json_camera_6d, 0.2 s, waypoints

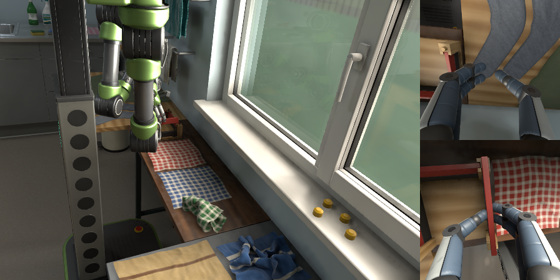R -239 -98 1608, 25 84 48, 40 36 -84, 3, tips 0 -11 144, 12 10 146, -12 10 146. L -405 -254 1790, -10 87 48, -41 -48 78, 16, tips 0 17 146, 12 -15 146, -12 -15 146. Base. Camera 822, 10 -87 -48
{"right": {"position": [-0.239, -0.098, 1.608], "rotation": [0.880, -0.406, 0.247, 0.402, 0.359, -0.842], "gripper": 0.003, "thumb": [0.000, -0.011, 0.144], "index": [0.012, 0.010, 0.146], "middle": [-0.012, 0.010, 0.146]}, "left": {"position": [-0.405, -0.254, 1.790], "rotation": [-0.906, 0.117, -0.406, -0.410, -0.476, 0.778], "gripper": 0.016, "thumb": [0.000, 0.017, 0.146], "index": [0.012, -0.015, 0.146], "middle": [-0.012, -0.015, 0.146]}, "base": [0.000, 0.000, 0.000]}

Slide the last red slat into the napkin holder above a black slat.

{"right": {"position": [-0.238, -0.095, 1.609], "rotation": [0.882, -0.401, 0.249, 0.403, 0.366, -0.839], "gripper": 0.000, "thumb": [0.000, 0.015, 0.131], "index": [0.012, -0.015, 0.132], "middle": [-0.012, -0.015, 0.131]}, "left": {"position": [-0.405, -0.254, 1.790], "rotation": [-0.907, 0.117, -0.406, -0.409, -0.477, 0.777], "gripper": 0.016, "thumb": [0.000, 0.017, 0.145], "index": [0.012, -0.016, 0.147], "middle": [-0.012, -0.016, 0.147]}, "base": [0.000, 0.000, 0.000]}
